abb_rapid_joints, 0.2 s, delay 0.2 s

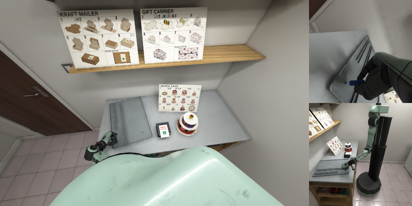R joints -19 2 91 -44 -82 36, 529 -7 867, -20 -42 -88, 91 -42 0, 0, tips 20 42 148, 22 71 149, 8 52 84, -13 49 75. Torso joints 788. Base. Head -43 52. Camera 86 -51 1761, 45 -42 -79, -68 -73 0
MoveAbsJ [-18.7,2.2,91.1,-44.0,-82.2,36.2], vmax, fine, tool0;
g_MoveTo 0.5;
Set_thumb [19.6,41.8,147.9];
Set_index [22.0,70.8,149.5];
Set_middle [8.0,51.9,84.4];
Set_ring [-13.3,48.8,74.7];
Set_torso [787.6];
Set_base [0.0,0.0,0.0];
Set_head [-42.9,51.9];

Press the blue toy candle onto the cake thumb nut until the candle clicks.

MoveAbsJ [-10.5,-4.6,106.6,-41.5,-83.4,24.2], vmax, fine, tool0;
g_MoveTo 0.0;
Set_thumb [21.5,58.4,142.5];
Set_index [24.4,54.6,143.6];
Set_middle [8.0,51.8,79.1];
Set_ring [-13.3,49.9,70.7];
Set_base [0.1,0.0,0.0];
